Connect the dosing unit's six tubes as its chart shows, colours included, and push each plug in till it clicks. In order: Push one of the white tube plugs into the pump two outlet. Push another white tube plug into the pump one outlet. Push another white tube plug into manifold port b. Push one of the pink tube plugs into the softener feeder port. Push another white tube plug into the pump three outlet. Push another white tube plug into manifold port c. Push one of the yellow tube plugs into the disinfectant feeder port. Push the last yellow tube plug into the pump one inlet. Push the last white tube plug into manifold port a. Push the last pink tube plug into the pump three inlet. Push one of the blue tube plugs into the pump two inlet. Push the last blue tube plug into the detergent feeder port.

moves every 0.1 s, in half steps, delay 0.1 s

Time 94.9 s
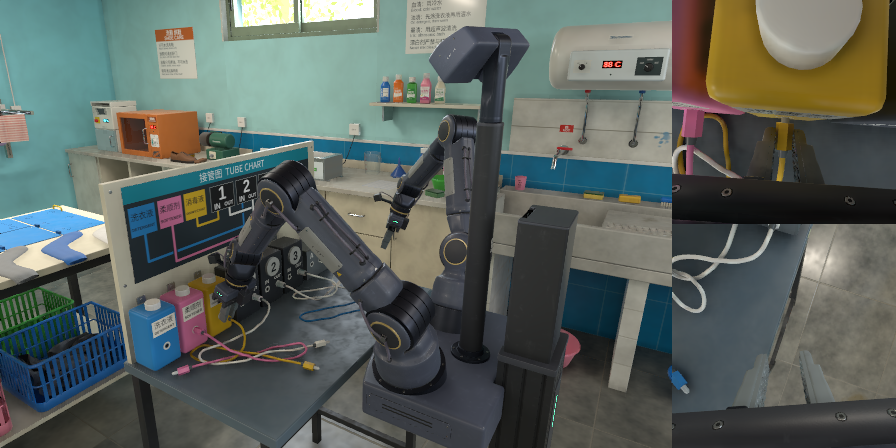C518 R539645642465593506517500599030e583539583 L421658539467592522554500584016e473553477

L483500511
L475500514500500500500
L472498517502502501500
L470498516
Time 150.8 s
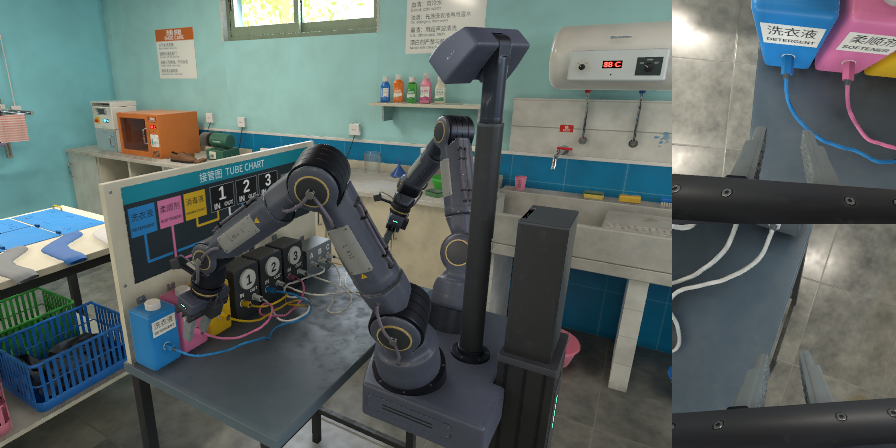C518 R538645642465593506517500598030e580539583 L418641488469593520554500584042e490541447

L520500486499502497500
hold
hold
hold
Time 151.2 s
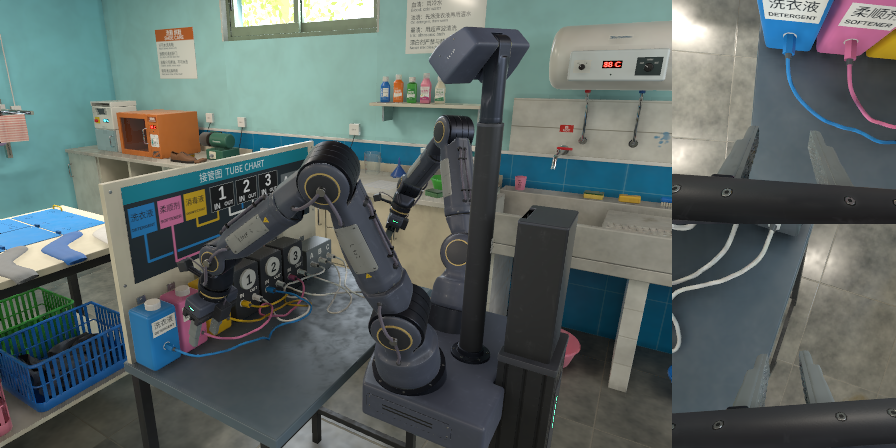C518 R538645642465593506517500598030e580539583 L421641485470593519555500584050e495539444

hold
hold
hold
hold
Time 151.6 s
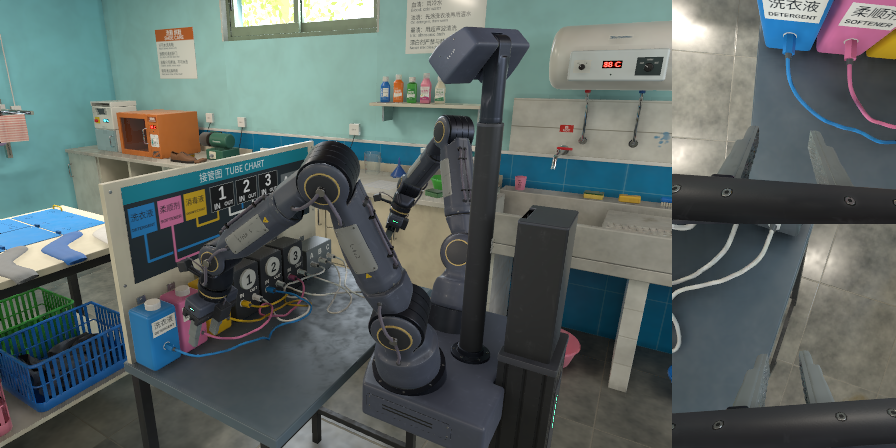C518 R538645642465593506517500598030e580539583 L421641485470594519555500584050e494539444

hold
hold
hold
hold
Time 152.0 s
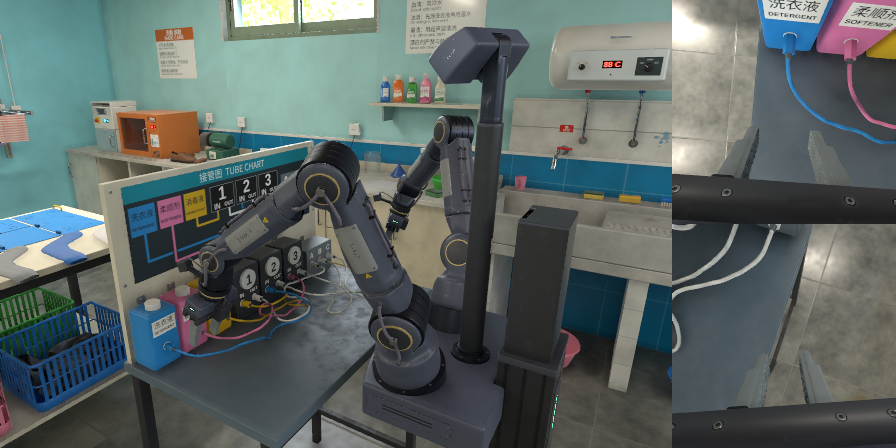C518 R538645642465593506517500598030e580539583 L421641485470594519555500584050e494539444

done
